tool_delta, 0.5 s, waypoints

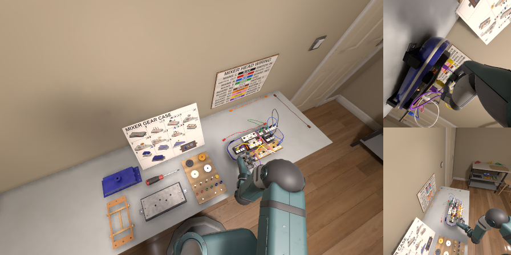R 337 805 318, 80 11 59, -59 -5 81, 0, tips 17 41 107, 19 51 108, 6 45 63. Base. Head 82 58. Camera 931, 0 85 53, 100 0 0

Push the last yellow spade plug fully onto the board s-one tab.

R507500499500500499501t505527477i506476478m500501499 B500500500
